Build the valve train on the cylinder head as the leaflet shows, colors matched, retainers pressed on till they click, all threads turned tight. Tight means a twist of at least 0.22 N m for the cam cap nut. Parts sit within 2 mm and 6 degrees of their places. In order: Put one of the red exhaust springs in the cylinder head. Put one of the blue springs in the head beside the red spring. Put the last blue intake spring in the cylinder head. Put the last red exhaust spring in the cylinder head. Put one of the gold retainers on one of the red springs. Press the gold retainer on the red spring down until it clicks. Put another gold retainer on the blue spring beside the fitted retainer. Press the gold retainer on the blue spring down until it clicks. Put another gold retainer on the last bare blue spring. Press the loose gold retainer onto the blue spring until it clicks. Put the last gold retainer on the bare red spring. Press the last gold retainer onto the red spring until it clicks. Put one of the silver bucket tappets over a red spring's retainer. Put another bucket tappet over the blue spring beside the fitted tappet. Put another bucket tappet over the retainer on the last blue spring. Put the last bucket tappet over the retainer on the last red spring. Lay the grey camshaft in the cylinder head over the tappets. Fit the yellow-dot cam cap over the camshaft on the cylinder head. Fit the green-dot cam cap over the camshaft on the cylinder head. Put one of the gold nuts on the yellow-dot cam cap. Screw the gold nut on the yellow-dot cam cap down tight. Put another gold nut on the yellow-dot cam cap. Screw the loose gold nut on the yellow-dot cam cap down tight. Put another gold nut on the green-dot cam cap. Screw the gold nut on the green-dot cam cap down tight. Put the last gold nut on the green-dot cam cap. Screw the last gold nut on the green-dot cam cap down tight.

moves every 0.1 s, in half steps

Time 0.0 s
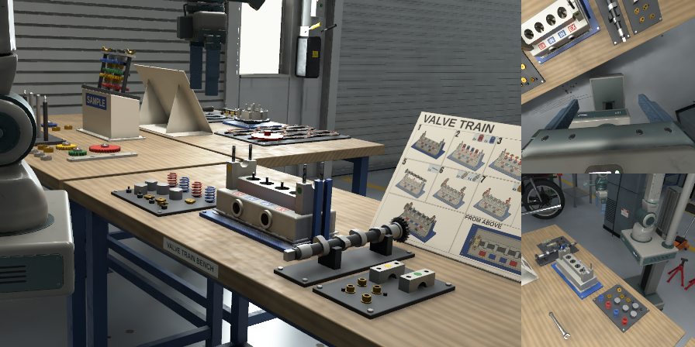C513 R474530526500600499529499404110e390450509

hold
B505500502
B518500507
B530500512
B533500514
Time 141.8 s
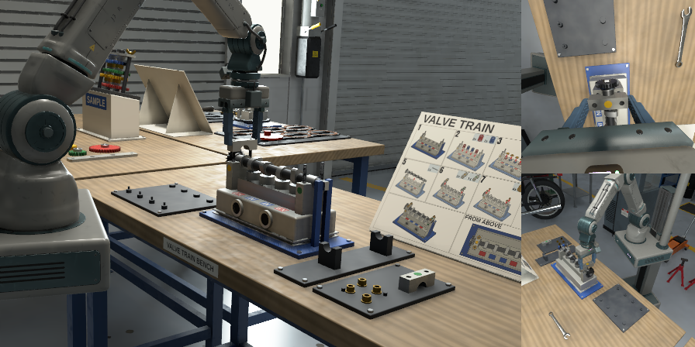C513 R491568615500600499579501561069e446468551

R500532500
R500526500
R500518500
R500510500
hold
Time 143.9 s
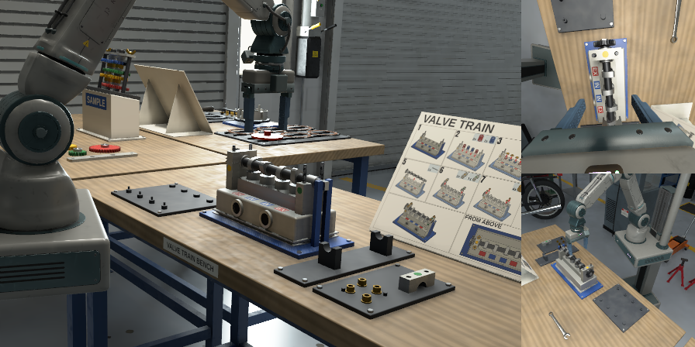C513 R506557596500600499579501561084e446464541

R560512416
R561516418
R561518418
R563520417
R563522417
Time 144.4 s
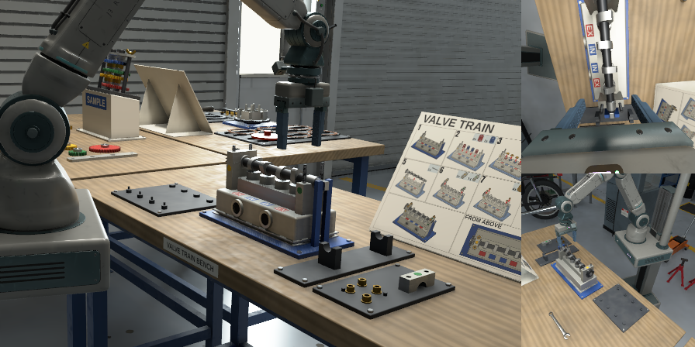C513 R522562573499600499579501561084e453465533

R561524418
R559526419
R561524418
R561526418
R562526419502500499500
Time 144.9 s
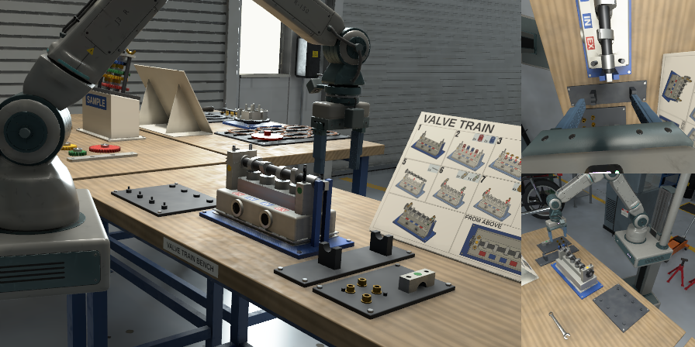C513 R539569550499600499579501562084e463471526

R561528418
R559530419
R559532419e543538477
R561532420
R558536424
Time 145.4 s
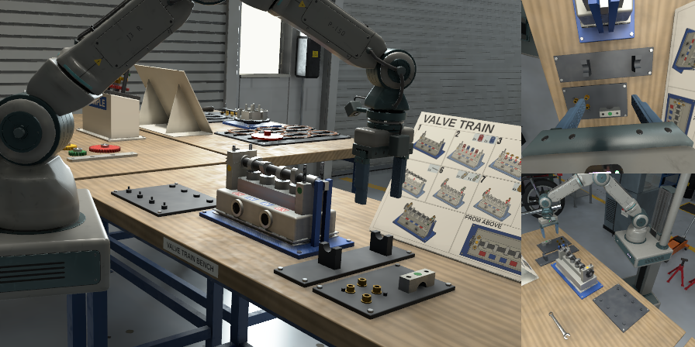C513 R555577528499600500579501562084e475481518

R557542423
R555548427
R548552434
R536554453
R525552469
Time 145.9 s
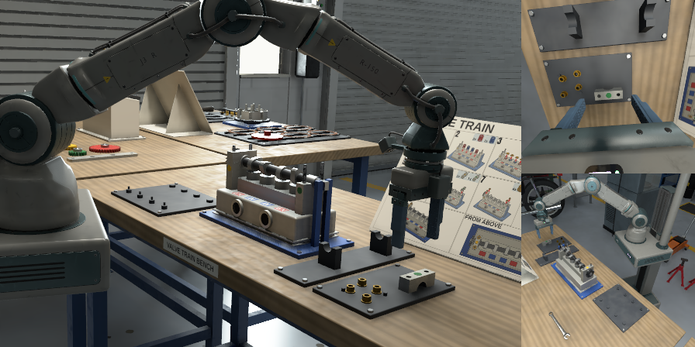C513 R567590512499600500579501561084e486497510

R514542484
R503530493
R500514500
hold
R500500500
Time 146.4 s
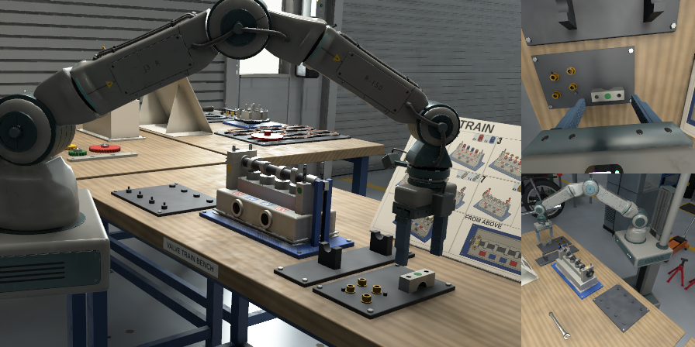C513 R569597510499600500579501562084e489501509

hold
R500502500
R500516500
R499530498
R498534497498502501500
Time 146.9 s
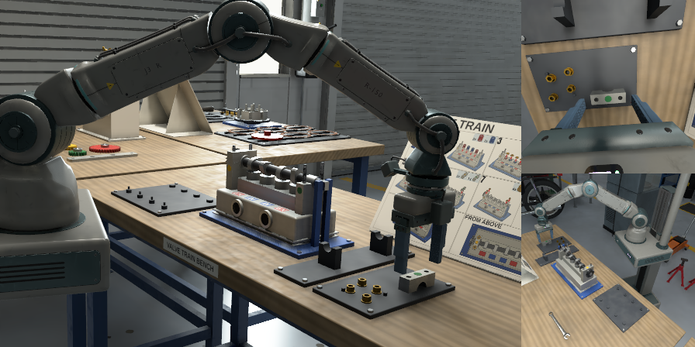C513 R568601510499600500579501561084e489503508

R499530498
R501524502
R500518500
hold
hold
